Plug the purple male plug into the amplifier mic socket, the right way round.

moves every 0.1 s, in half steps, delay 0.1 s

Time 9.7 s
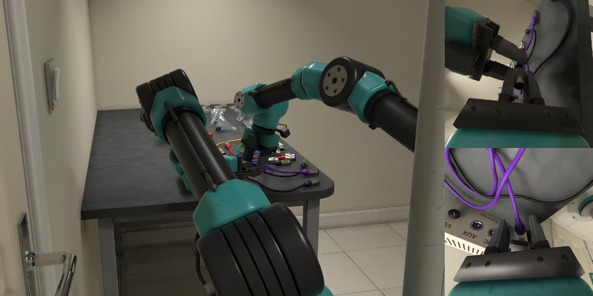C516 R520623618475597507575524439038 L515625612561511579502599485018

L501498498453492438500
L501498498448492432500
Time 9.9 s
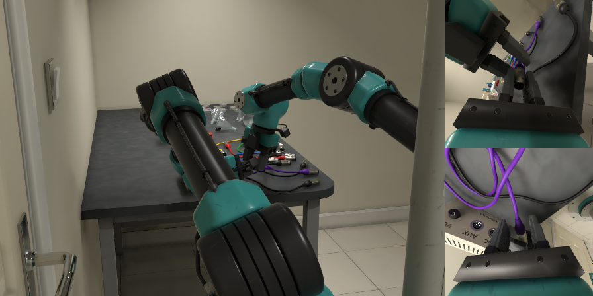C516 R520623618475597507575524439038 L515625612560511579523593470018

L500500500449492430500
L500500500447492429500
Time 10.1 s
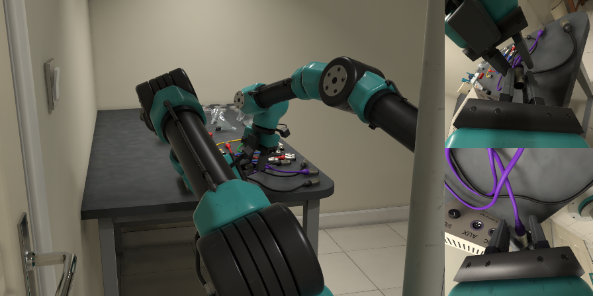C516 R520623618475597507575524439038 L515624611560511579547575454018

L500500500447492431500
L500498500448492432500
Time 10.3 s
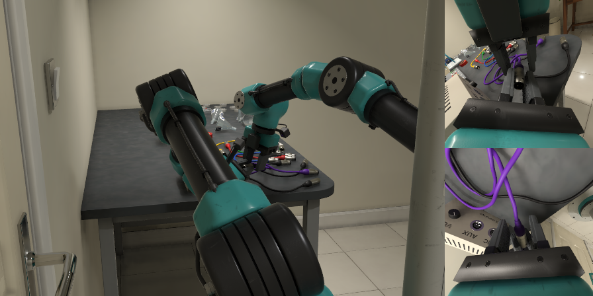C516 R520623618475597507575524439038 L515625611560511579565550443018

L500500500447492431500
L500500500447492431500
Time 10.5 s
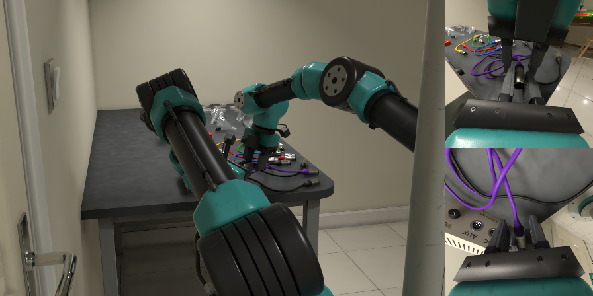C516 R520623618475597507575524439038 L515624611560511579577519439018

L502498501448492432500
L500498500452492435500
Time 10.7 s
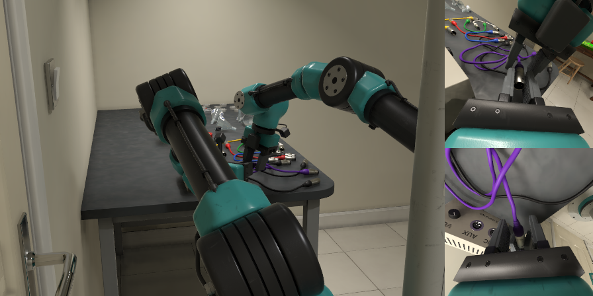C516 R520623618475597507575524439038 L515624611561511579579486441018

L500500500455492443500
L500500500465494455500
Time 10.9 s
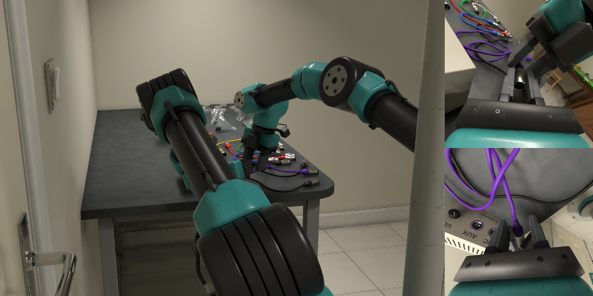C516 R520623618475597507575524439038 L515624612561511579574457449018

L500500500479496471500
L500500500487498482500
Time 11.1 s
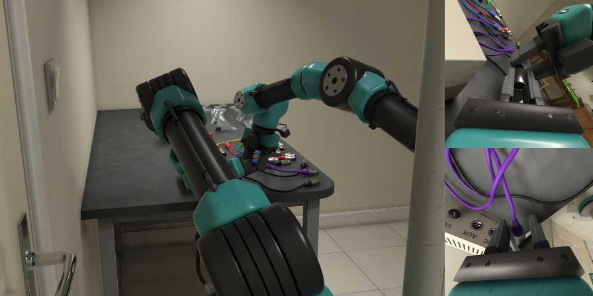C516 R520623618475597507575524439038 L515624612560511579568441456018

hold
hold
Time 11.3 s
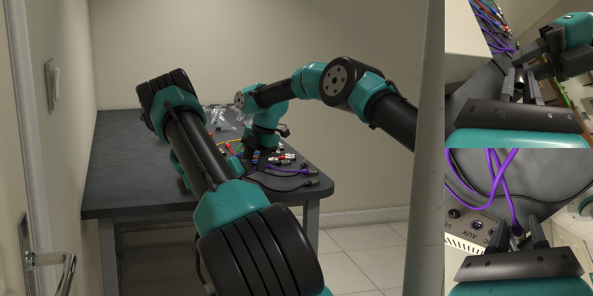C516 R520623618475597507575524439038 L515624612560511579565436459018

hold
hold
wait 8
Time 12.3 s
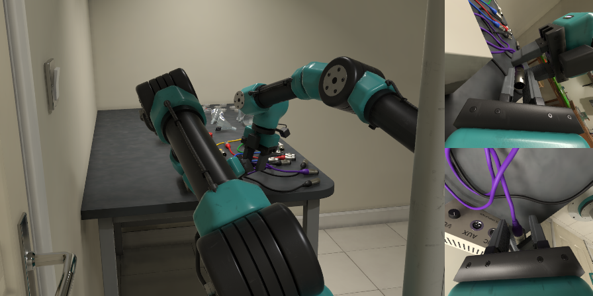C516 R520623618475597507575524439038 L515624612560511579565436459018

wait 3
R500502500500500500490
R497502501
R495502502500498500500
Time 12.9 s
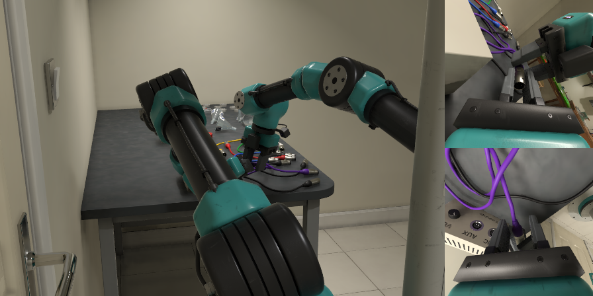C516 R520623618475597507575524439034 L515624612560511579565436459018

R495502502
R497502501
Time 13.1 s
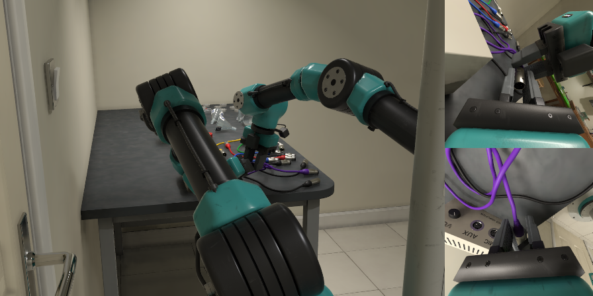C516 R519623618475597507576524440028 L515624612560511579565436459018

hold
hold
R500500500500500500472
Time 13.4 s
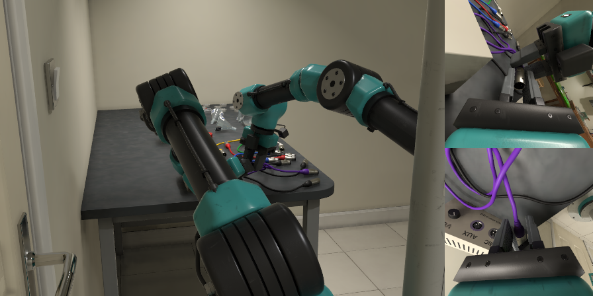C516 R519624618475597507576524440028 L515624612560511579565436459018

hold
hold
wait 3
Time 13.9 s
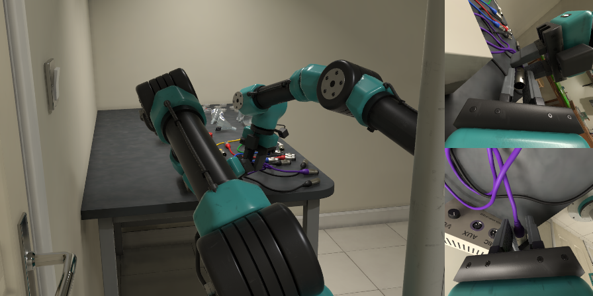C516 R519624618475597507576524440024 L515624612560511579565436459018

hold
hold
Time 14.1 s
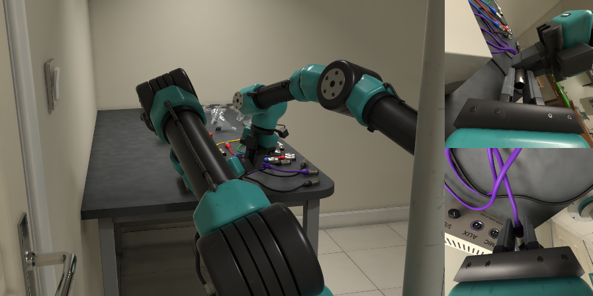C516 R519624618475597507576524440018 L515624611560511579565436459018

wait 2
L500500500500500500510
L500500500500500500508
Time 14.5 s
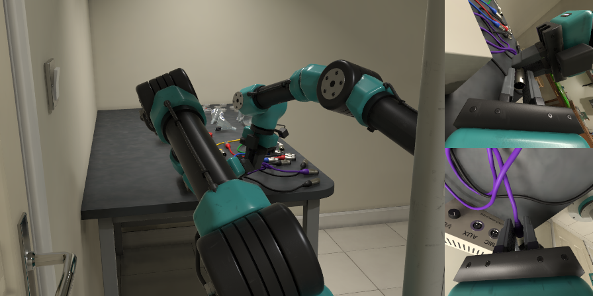C516 R519624618475597507576524440018 L515624611561511579565436459018

hold
hold
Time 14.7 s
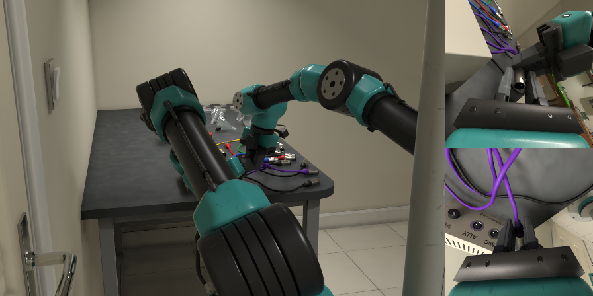C516 R519624618475597507576524440018 L515624611561511579565436459026

L497500497500500500510
L494500493
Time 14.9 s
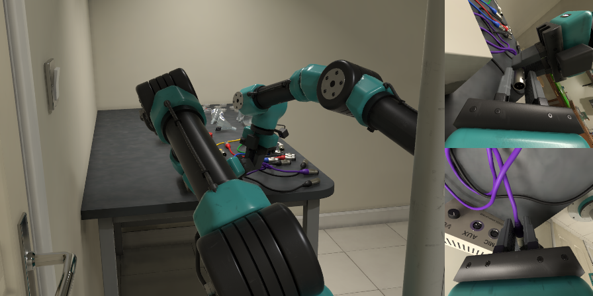C516 R519624618475597507576524440018 L515624611561511579565436459027

R499500502502502501500 L486496486
R497500501502504501500 L477488476
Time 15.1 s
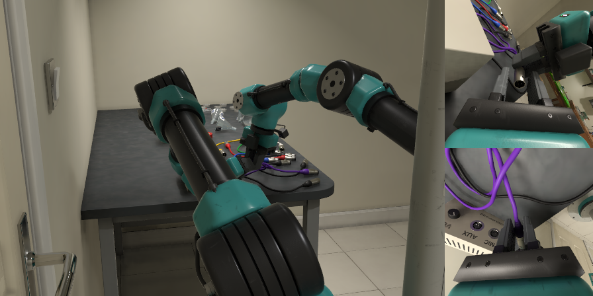C516 R519624618475597507576524439018 L514624610561511579565436459036

R495502502504512501500 L464478470
R491504507506522500500 L452468463
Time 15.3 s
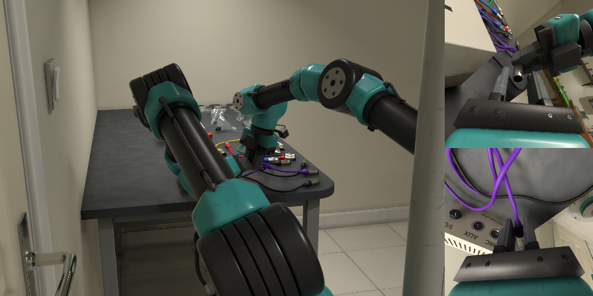C516 R519624618475596509574525438018 L511623607560511579565436459036

R490506511511532500500 L442458460
R487508512513540500500 L436450459
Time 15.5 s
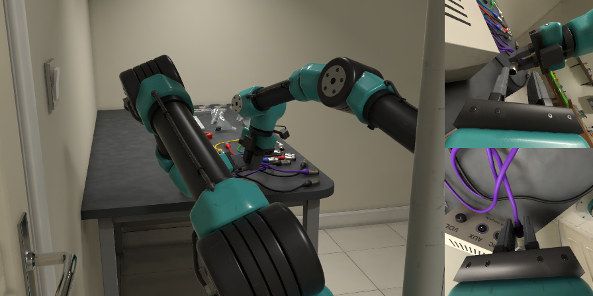C516 R518624619476596514568527431018 L505619603560511579565436459036

R484508513515546501500 L434444460
R484508513515548499500 L434444460
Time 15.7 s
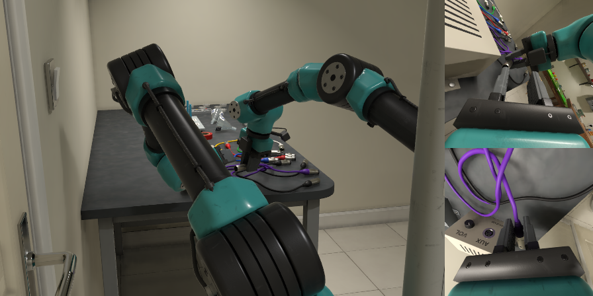C516 R516625621478595522556531423018 L498613599560511579565436459036

R485508512515548499500 L435448461
R485508512515544501500 L444454467
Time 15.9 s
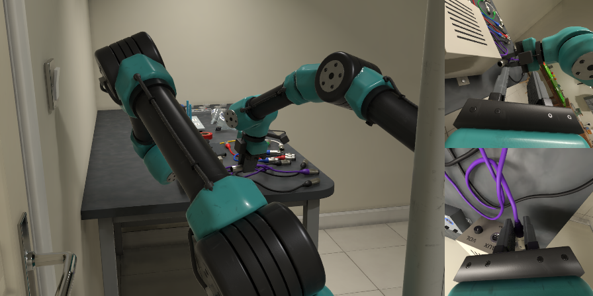C516 R514626622483594531541535416018 L491607594560511579565436459036

R484508509513536500500 L456464475
R485506507508528501500 L472476483
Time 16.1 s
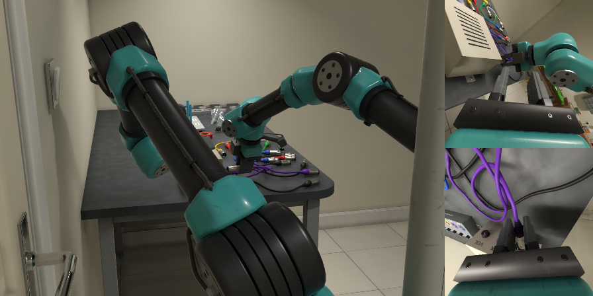C516 R513627623488592538527540412018 L485602591560511579565436459036

R488504504504518500500 L485486490
R493502502503508499500
